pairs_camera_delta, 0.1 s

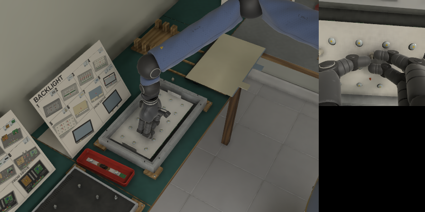R -34 102 1641, 0 68 74, -53 62 -57, 0, tips 0 -14 159, 15 13 161, -15 3 157. Base. Camera 1304, 0 -68 -74

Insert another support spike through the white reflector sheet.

position x=+1 y=+3 z=+4 thumb thumb_x=+0 thumb_y=+14 thumb_z=-8 index index_x=+0 index_y=-18 index_z=-11 middle middle_x=+0 middle_y=-6 middle_z=-3 | base forward=+0 left=+0 turn_left=+0.0
